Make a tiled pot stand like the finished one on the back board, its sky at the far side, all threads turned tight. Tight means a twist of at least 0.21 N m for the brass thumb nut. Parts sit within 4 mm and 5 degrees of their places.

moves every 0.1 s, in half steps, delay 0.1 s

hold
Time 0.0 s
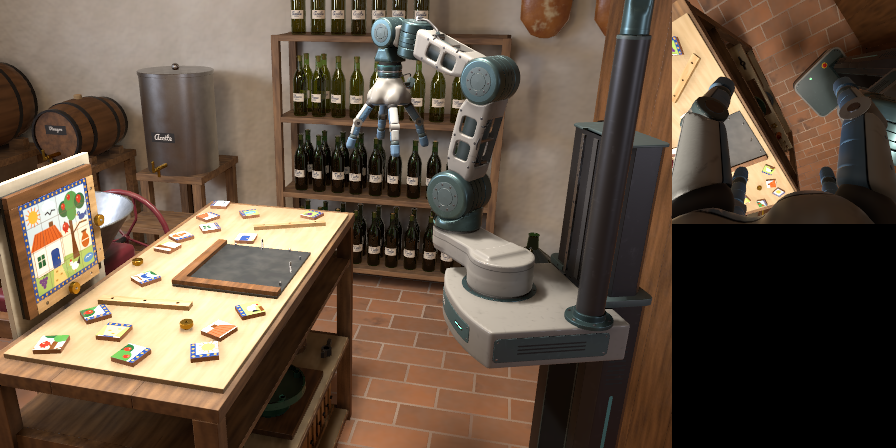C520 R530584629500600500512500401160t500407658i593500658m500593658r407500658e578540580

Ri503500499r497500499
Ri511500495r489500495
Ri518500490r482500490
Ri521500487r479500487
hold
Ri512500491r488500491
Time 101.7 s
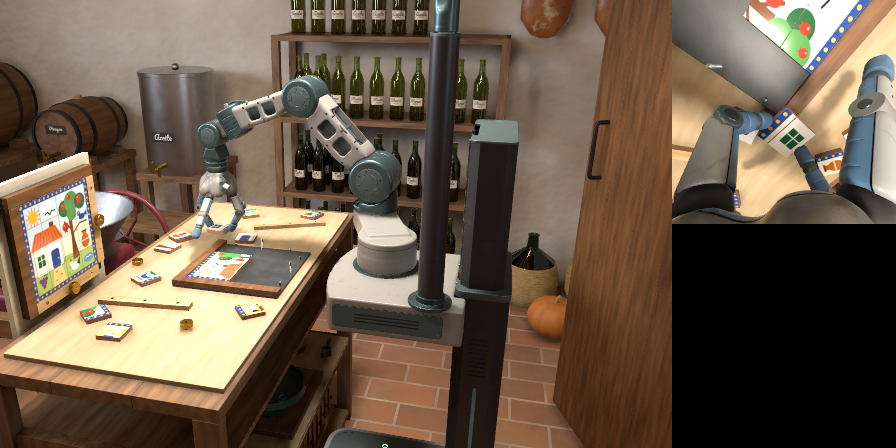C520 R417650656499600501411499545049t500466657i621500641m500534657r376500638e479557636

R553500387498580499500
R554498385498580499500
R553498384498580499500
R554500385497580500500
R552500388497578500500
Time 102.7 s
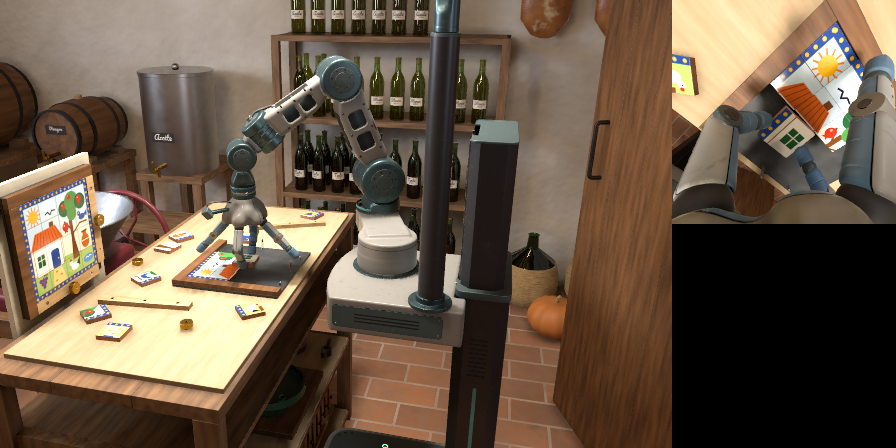C520 R442652603500600501521499598049t500466657i621500641m500534657r376500638e499543616

hold
hold
hold
R502520501
R502538501
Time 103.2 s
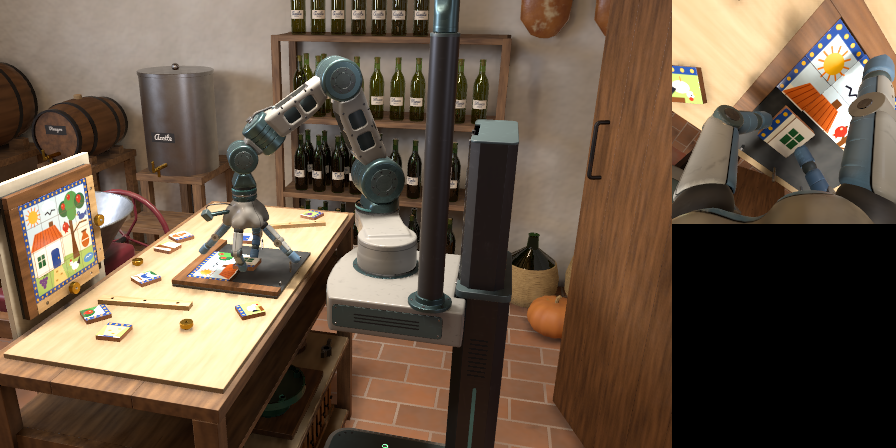C520 R443652601500600500526500597049t500466657i621500641m500534657r376500638e499543615

R500540503
R500530500
R500516500
R500508500
R493502502
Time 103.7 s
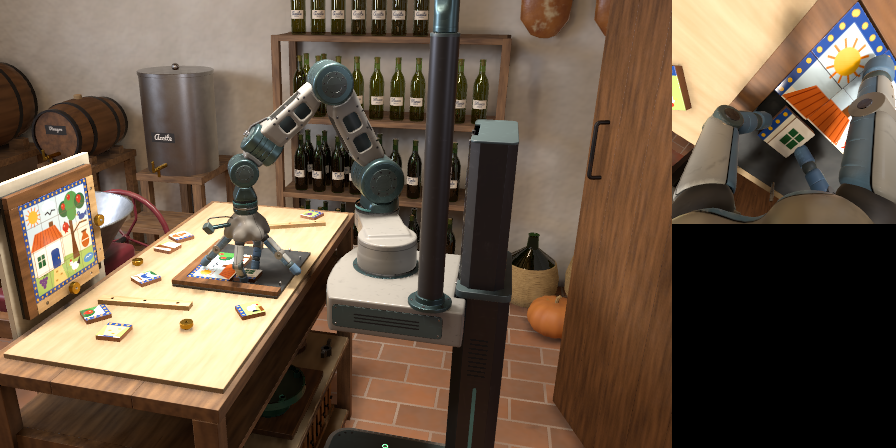C520 R443660601501600500526500597049t500466657i621500641m500534657r376500638e494545614

R489500504
R490500503
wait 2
Rt500510497i502500498m500483494r498500498
Rt500503499i501500499m500494498r499500499
Rt500499500i499500500m500501500r501500500
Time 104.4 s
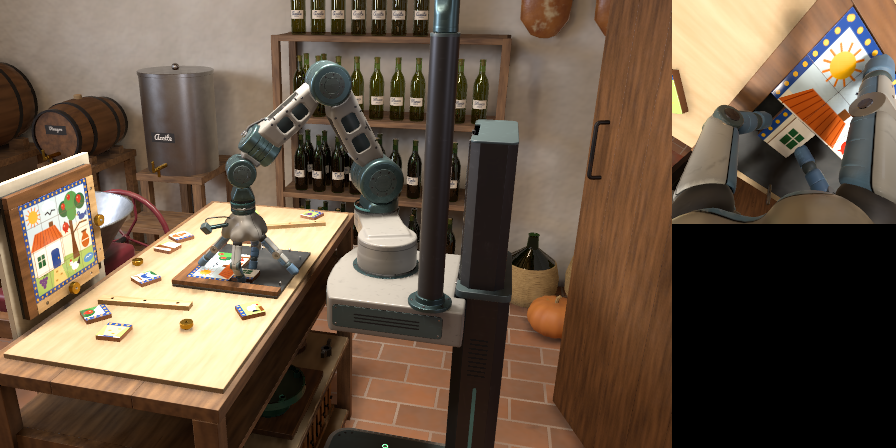C520 R442660602501600500526500597050t500466657i622500640m500534657r375500638e493546614

R498498499t500497500i499500501m500503500r501500501
Rt500495500m500505500
Rt500486500i501500499m500514500
Rt500489500i502500498m500511500
hold
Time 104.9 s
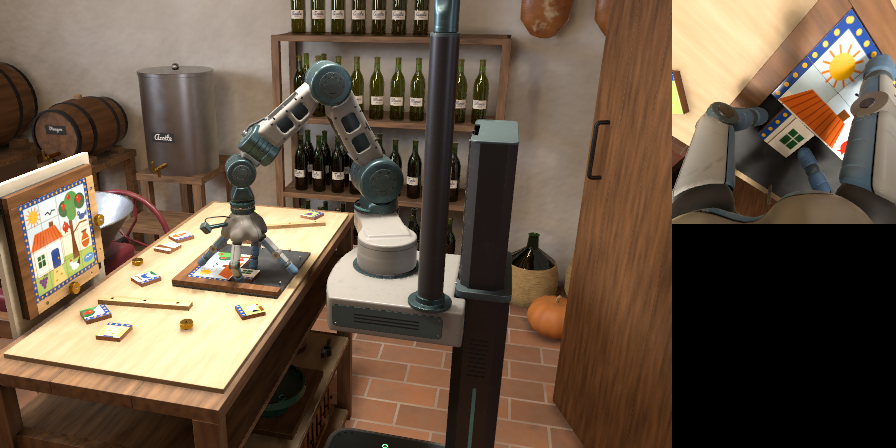C520 R442660602501600500526500597068t500457657i622500640m500544658r376500638e493546614

Rt500494501m500502500
R500500497t500493501i501500499
Rt500492501
hold
R500500497499500502500t500492501
R500496497489498504500t500491501
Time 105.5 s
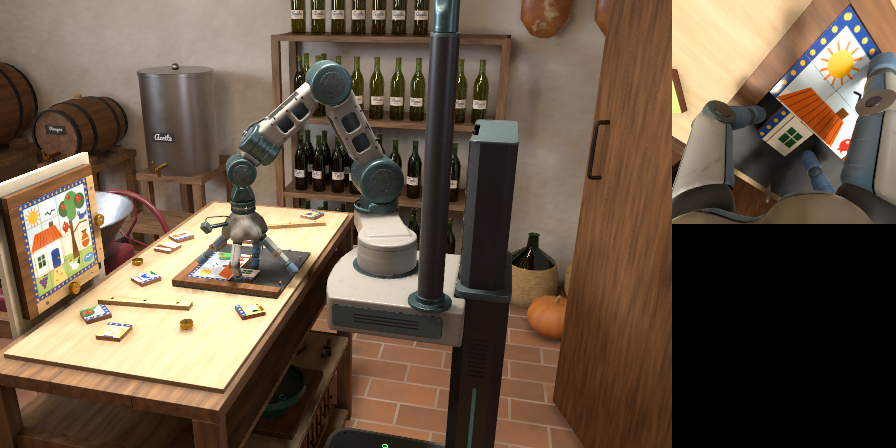C520 R442660602501600500526500597075t500455657i624500638m500548658r376500638e493546614

R500492497479498507500
R500488497474498508500t500491500
R499490492475500506500
R497496485483500502500t500499500
R494500475t500505500
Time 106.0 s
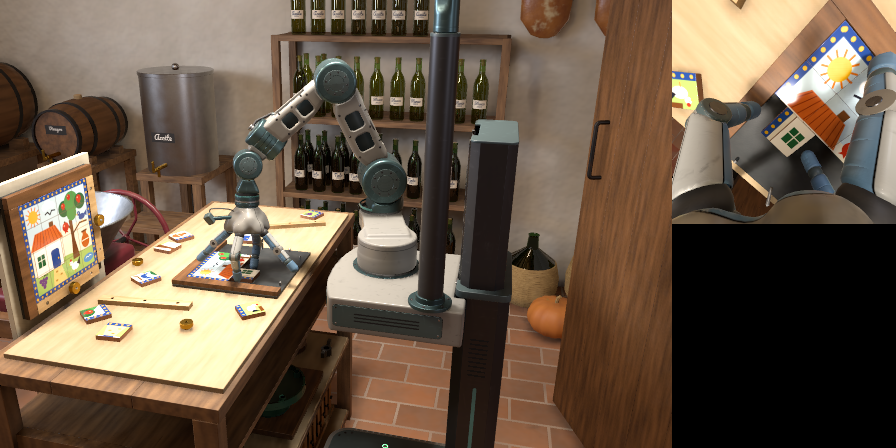C520 R441658601495599484525517595084t500446657i624500638m500548658r376500638e497545619

R491500470
R490500467t500504500
R491500475
R495500481
R497500488
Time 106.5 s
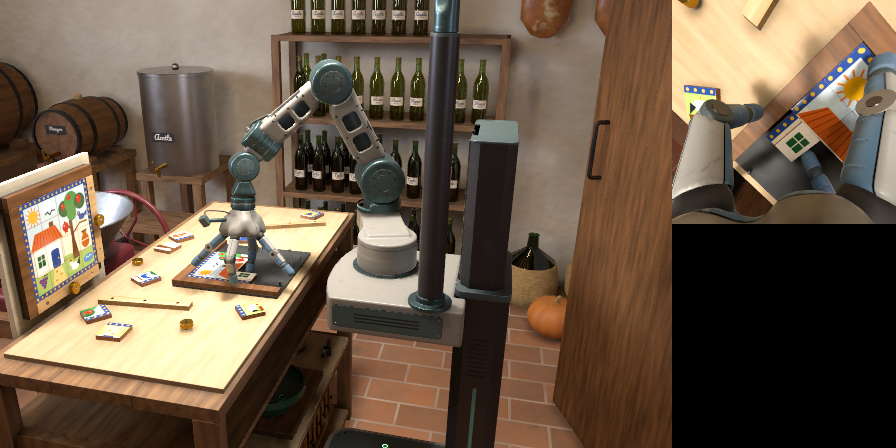C520 R439658594496598481525519595079t500451658i624500638m500550658r376500638e494546617

R498500493m500498500
R498500496499500502500
hold
Rm500495499
hold
